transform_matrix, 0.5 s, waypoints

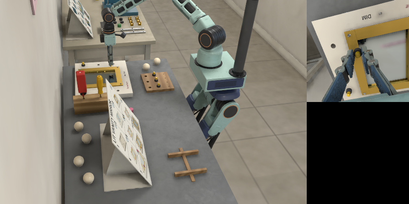R 533 -256 92, -1 0 -100, -1 100 0, 20. Base. Camera 698 1521 1109, -19 -78 -59, -98 21 3
matrix: -1.000 -0.010 -0.012 0.533 -0.010 1.000 0.004 -0.256 0.012 0.004 -1.000 0.092; gripper: 0.020
base: 0.000 0.000 0.000

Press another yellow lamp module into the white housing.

matrix: -1.000 -0.001 -0.004 0.600 -0.001 1.000 -0.005 -0.325 0.004 -0.005 -1.000 0.086; gripper: 0.000
